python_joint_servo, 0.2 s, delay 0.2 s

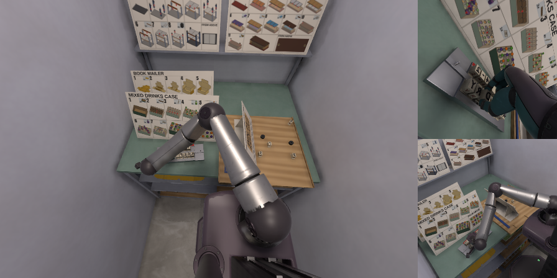R joints -28 82 54 91 62 -91 -67, 398 386 49, 18 -33 -92, 98 13 15, 9, tips 15 29 124, 15 62 126, 7 45 62, -10 43 56, -22 42 51. Torso joints 819. Base. Head 3 57. Camera 12 160 841, 54 2 -84, 5 -100 0
arm.servo_j([-0.491, 1.434, 0.951, 1.596, 1.082, -1.581, -1.172])
arm.gripper.move(0.009)
arm.move_thumb(0.015, 0.029, 0.124)
arm.move_index(0.015, 0.062, 0.126)
arm.move_middle(0.007, 0.045, 0.062)
arm.move_ring(-0.010, 0.043, 0.056)
arm.move_little(-0.022, 0.042, 0.051)
torso.move(0.819)
base.move(0.000, 0.000, 0.000)
head.move(0.048, 1.001)

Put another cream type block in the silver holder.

arm.servo_j([-0.497, 1.445, 0.944, 1.591, 1.076, -1.579, -1.163])
arm.gripper.move(0.000)
arm.move_thumb(0.015, 0.048, 0.118)
arm.move_index(0.018, 0.043, 0.119)
arm.move_little(-0.021, 0.041, 0.051)
